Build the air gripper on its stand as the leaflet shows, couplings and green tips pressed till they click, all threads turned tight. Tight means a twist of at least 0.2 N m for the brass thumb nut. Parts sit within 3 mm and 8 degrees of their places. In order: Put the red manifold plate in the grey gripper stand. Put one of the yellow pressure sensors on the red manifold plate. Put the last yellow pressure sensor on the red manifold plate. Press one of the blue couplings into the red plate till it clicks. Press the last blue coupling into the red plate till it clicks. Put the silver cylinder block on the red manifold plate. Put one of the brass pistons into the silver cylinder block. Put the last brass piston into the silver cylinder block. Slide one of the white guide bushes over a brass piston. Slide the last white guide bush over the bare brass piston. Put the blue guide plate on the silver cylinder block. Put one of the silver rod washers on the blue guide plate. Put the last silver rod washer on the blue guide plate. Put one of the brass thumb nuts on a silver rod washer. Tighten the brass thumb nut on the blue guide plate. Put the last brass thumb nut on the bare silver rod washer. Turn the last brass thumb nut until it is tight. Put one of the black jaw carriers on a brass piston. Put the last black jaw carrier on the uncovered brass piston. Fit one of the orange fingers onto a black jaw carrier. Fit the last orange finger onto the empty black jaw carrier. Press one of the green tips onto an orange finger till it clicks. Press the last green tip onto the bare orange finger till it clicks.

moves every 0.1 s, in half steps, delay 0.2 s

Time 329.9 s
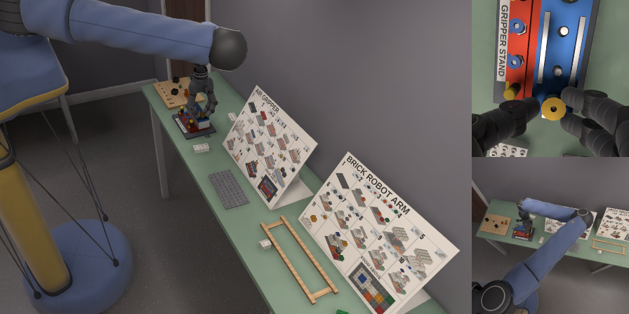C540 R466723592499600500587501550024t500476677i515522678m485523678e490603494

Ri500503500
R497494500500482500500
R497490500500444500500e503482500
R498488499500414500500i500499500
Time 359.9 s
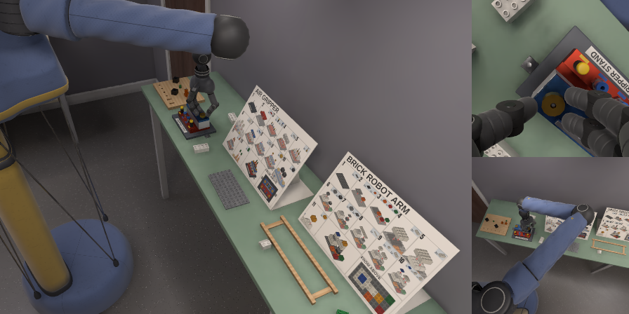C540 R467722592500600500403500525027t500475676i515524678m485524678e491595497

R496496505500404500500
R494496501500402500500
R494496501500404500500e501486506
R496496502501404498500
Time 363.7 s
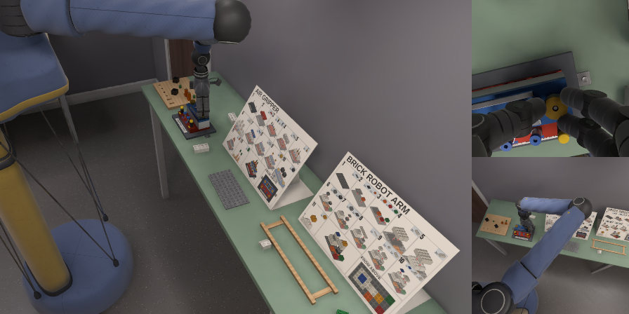C540 R467724594500600500498500400012t500484675i515519677m485518677e492588502

R498498496500594500500
R497498498500594500500
R495498496499594502500
R495498496499594502500e499514492
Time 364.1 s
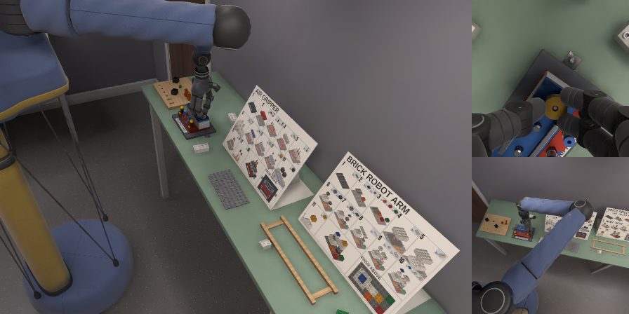C540 R468724594500600501433500426012t500484675i515519677m485518677e492592499

R495498496500594500500
R494496495498592499500
R492496497499594502500e498516493
R492498497499594502500e499510492
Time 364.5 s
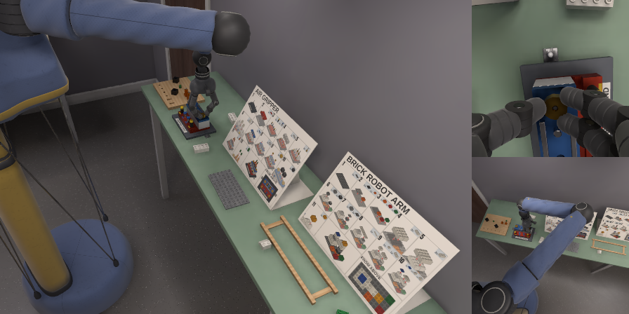C540 R468724593500600500401500489012t500484675i515519677m485518677e491595497

R492498497500594500500
R491498498500594500500
R491496498500592500500
R490498500500592500500e498514496
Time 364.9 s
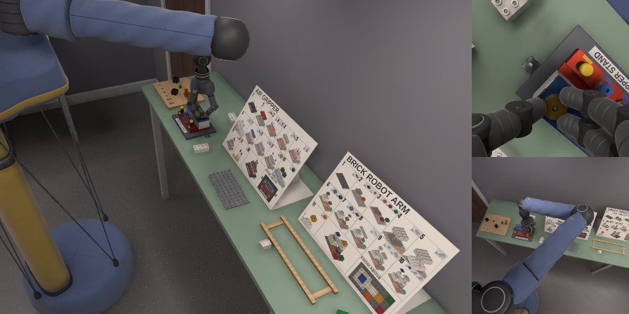C540 R468724592500600500418500557012t500484675i515519677m485518677e491598495

R492498501502594501500e498510493
R492496501502594501500
R492496501500594500500
R493498502500594500500
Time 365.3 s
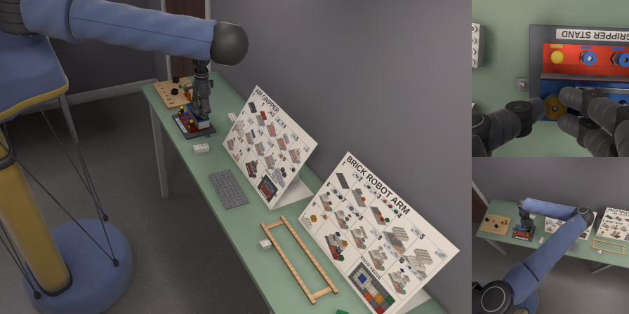C540 R467724591500600500475500597012t500484675i515518677m485519678e490600494

R495498503502594501500m500483493e498512493
R495498503502588501500
R496498502500554500500
R498498503500520500500
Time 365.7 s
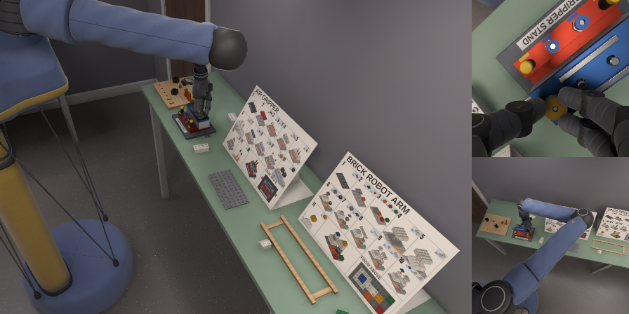C540 R466724592500600499543501590012t500485675i515517677m485520678e490603494

hold
Ri500487495m500481493
R499498502501506498500e501496493
R499498502501530498500e503478502
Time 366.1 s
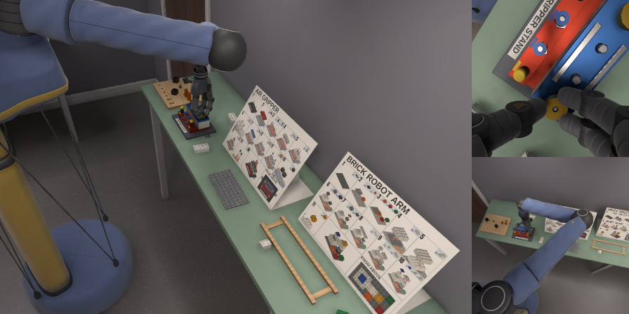C540 R466723592499600499550501587012t500485675i515517677m485520678e490604494

R498498503501550498500e503480502
R498498503501538498500
R499500502
R500500500500504500500
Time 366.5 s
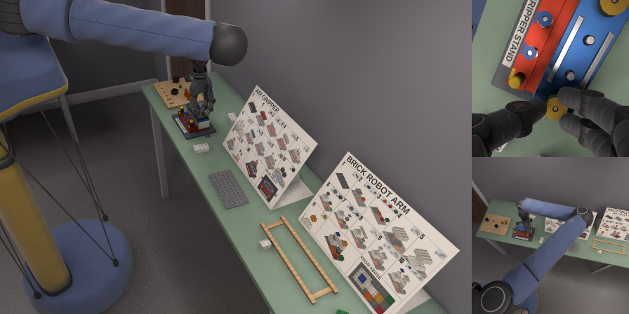C540 R466723592500600499570500572012t500485675i515517677m485521678e490601495

hold
R499500502500506500500
R499500502501530498500
R499500502501552498500i500489496m500480492
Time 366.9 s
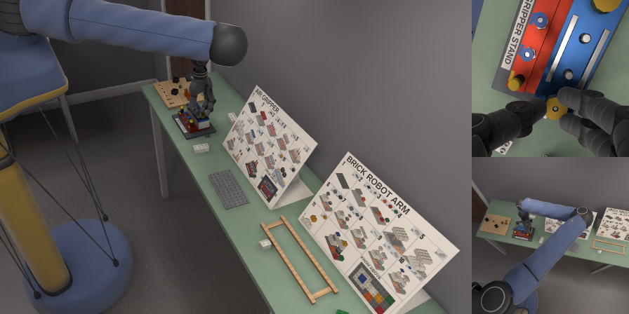C540 R466723592499600499571501570011t500485675i515516677m485521678e490601495

R500502500500540500500
Rt500513495i500492497m500483493
hold
Rt500513495i500491496m500483494
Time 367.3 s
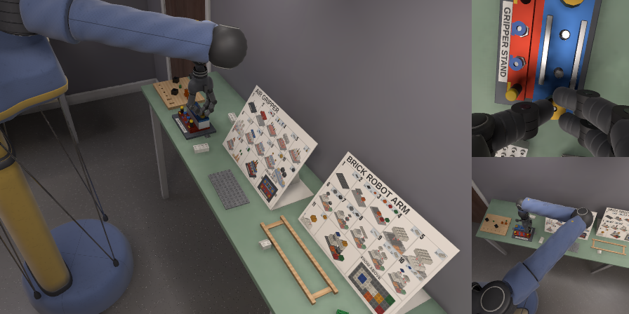C540 R466723593499600500586501550002t500492672i515512676m485520678e490602495

hold
R500502497t500505498i500497498m500489496e501494496
R500500497t500490502i500508501m500500499
R500500497500502497500t500479504i500516502m500508500
R498496496t500477504i500518503m500510501
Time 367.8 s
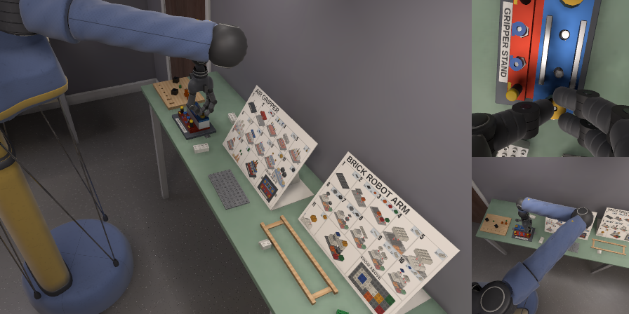C540 R466722593499600500586501550002t500491673i515512676m485519677e490601495

R494482498t500477504i500516502m500510501
R492466507500498500500t500491501i500506500m500504500
R480466532500488500500t500499500i500501500m500501500e506466538
R463478560500480500500e506466576
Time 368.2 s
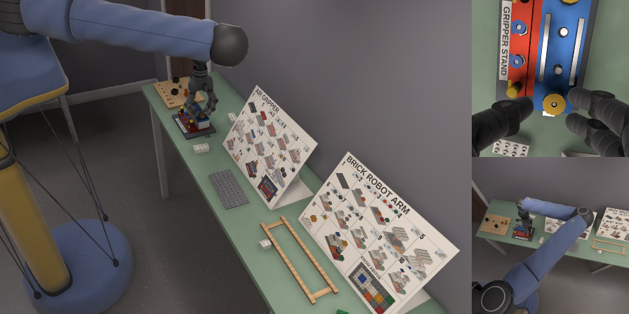C540 R466719593500600500587500550040t500467677i515530678m485529678e491599495

R451490589498476499500e502488604
R440500605500474500500e496504619
R438504611500474500500t500501500e489510624
R438506611500472500500e483512622
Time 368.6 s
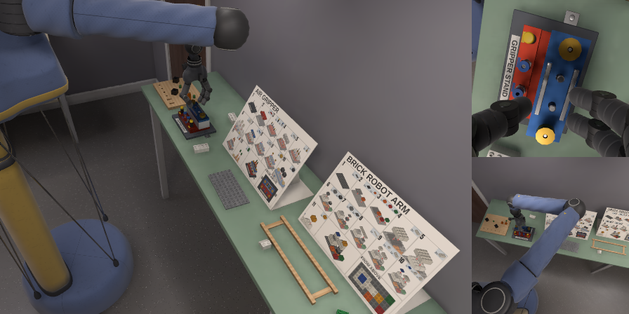C540 R456717610500600499577501564037t500469677i515529678m485529678e491595517

R436510610501470498500e477514620
R436512610501470498500e471514617
R438516609500470500500e464518617
R436520610502470501500e458518615
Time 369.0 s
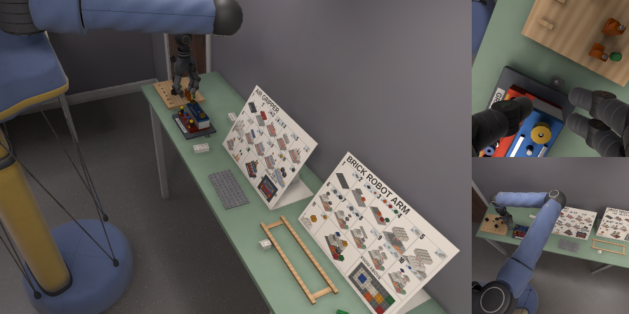C540 R443720635500600499561501579037t500470677i515529678m485529678e486597545

R438524609503472500500e452518613
R445526599501472498500
R458528573501478498500
R469526549503484500500
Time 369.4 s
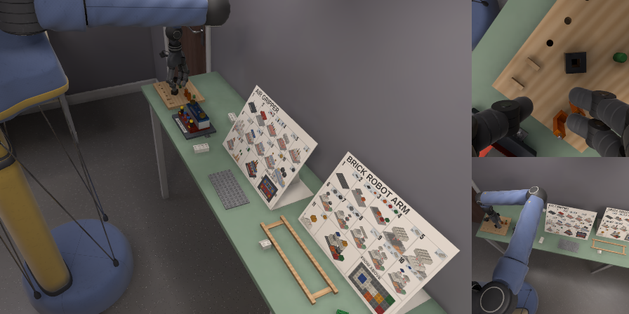C540 R430725659500600498542502591036t500470677i515529678m485529678e475601570

R486514522503492500500
hold
hold
R497506500
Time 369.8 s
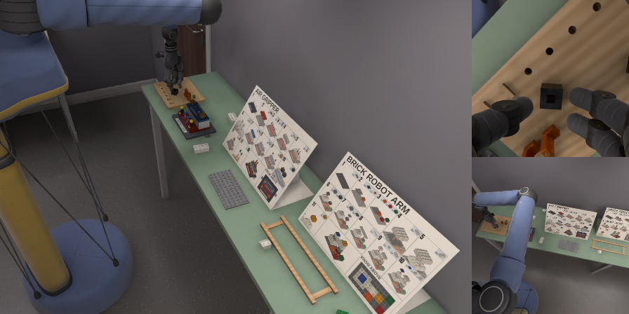C540 R427729665500600499535501594036t500470677i515529678m485529678e471604577

R498514503503502500500
R498516503
R499514502
R497520500
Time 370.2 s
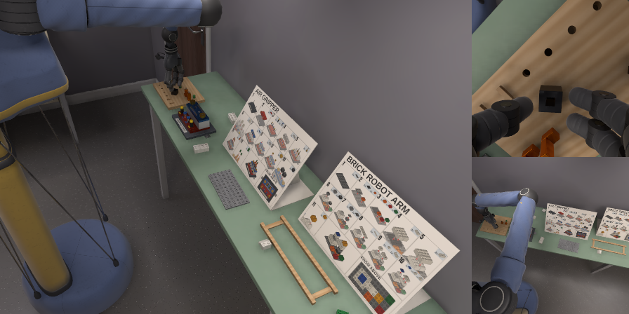C540 R427732666500600500535500593036t500470677i515529678m485529678e471606577

R497524500
R497516500
hold
hold
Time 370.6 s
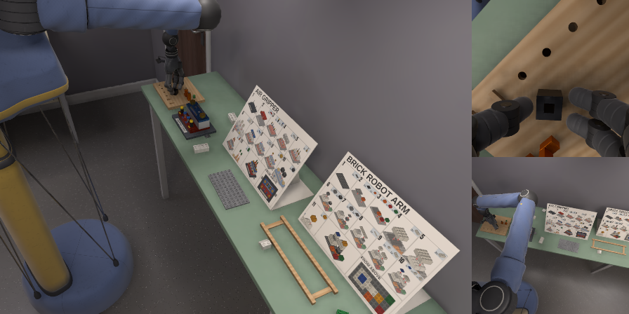C540 R427737666500600500536500593036t500470677i515529678m485529678e470609577

hold
Rt500505500i500495500m500495500
hold
Rt500505500i500495500
Rt500505500i500495500m500495500
Rt500505500i500495500m500496500
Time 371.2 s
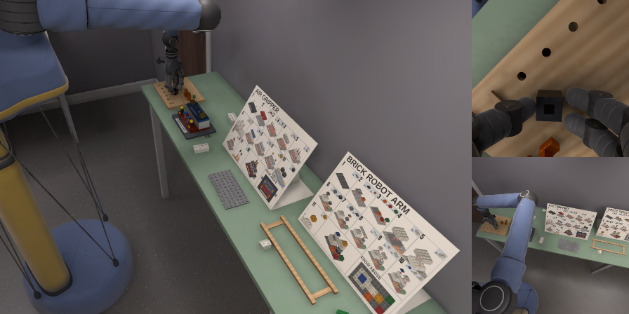C540 R427737666500600500536500593028t500474677i515524678m485525678e471609577

Rt500499500i500499500m500499500
Rt500505498i500496499m500497499
Rt500511496i500492497m500493497
Rt500516494i500489496m500489496
hold
R498490499i500489496m500489497e500490503
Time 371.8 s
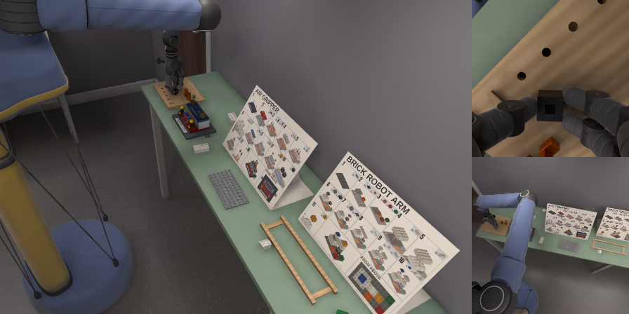C540 R427737666500600500536500593024t500477676i515522678m485523678e471609577

R497474498500498500500
R501462488500486500500
R512460471498464499500
R525456456498442499500
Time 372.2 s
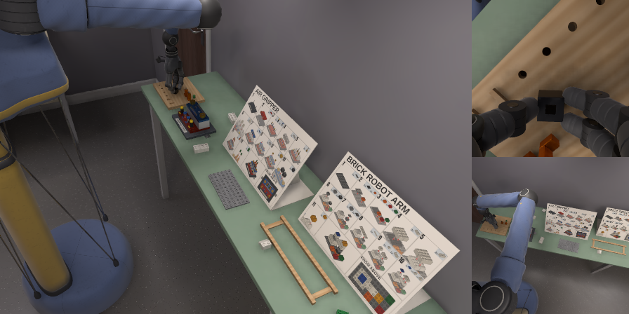C540 R427733665500600501534499594023t500477676i515522678m485522678e472605576

R534454440498424499500e533440452
R537454430500414500500e534434443
R538458426497412500500
R541462425497414500500
